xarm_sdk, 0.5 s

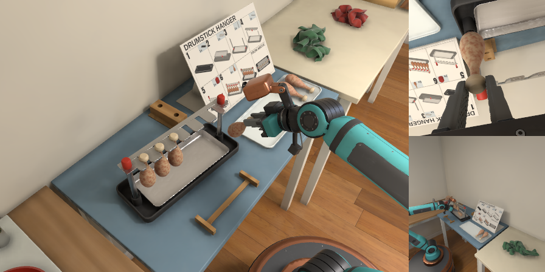R 446 -25 191, 82 4 -57, -5 100 0, 24. Camera 55 539 838, 49 -47 -73, -69 -72 0
arm.set_servo_cartesian([446.0, -24.9, 191.3, -179.5, 55.2, -176.9])
arm.set_gripper_position(182)

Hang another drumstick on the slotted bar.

arm.set_servo_cartesian([458.5, 62.9, 200.4, -179.7, 39.6, -178.2])
arm.set_gripper_position(165)
